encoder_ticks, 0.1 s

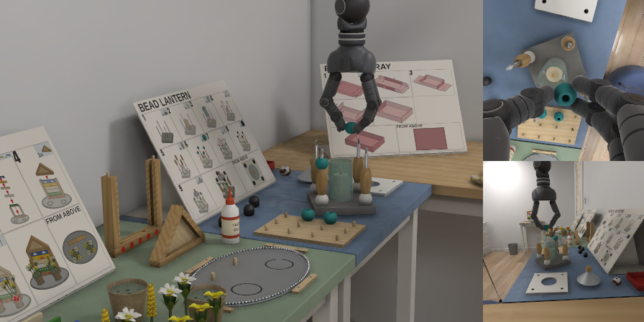R joints 2 115 -8 123 -70 18 -36, 496 -617 201, 0 1 -100, -94 35 0, 19, tips 0 -22 176, 15 19 178, -15 19 178. Torso joints 642. Base. Camera 729 1198 538, 1 -97 -23, -100 -1 -2
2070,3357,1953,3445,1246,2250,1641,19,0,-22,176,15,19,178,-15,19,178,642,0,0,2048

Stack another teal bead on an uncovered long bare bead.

2135,3384,1855,3425,1271,2264,1578,4,0,-11,173,15,12,176,-15,10,175,643,0,0,2048
